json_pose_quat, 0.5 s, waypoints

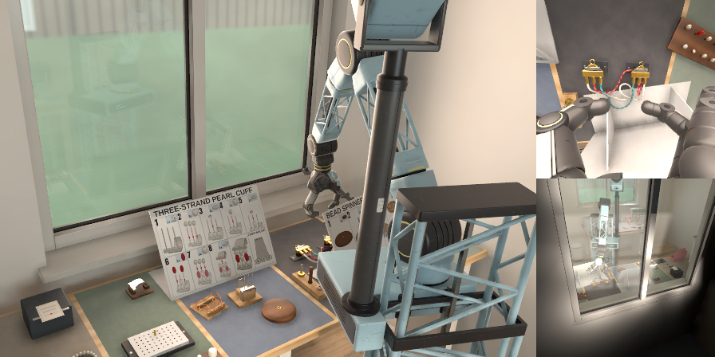R 645 53 184, 5 -13 -99, 40 -91 14, 48, tips 0 -37 158, 30 122 159, 0 35 160, -30 123 158. Camera -957 646 1054, 89 -21 -40, -21 -98 4
{"arm": {"position": [0.645, 0.053, 0.184], "rotation": [0.068, 0.977, 0.204, 0.013], "gripper": 0.048, "thumb": [0.000, -0.037, 0.158], "index": [0.030, 0.122, 0.159], "middle": [0.000, 0.035, 0.160], "ring": [-0.030, 0.123, 0.158]}}

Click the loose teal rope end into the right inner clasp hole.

{"arm": {"position": [0.641, 0.001, 0.098], "rotation": [0.066, 0.977, 0.204, 0.012], "index": [0.030, 0.126, 0.156], "ring": [-0.030, 0.126, 0.156]}}
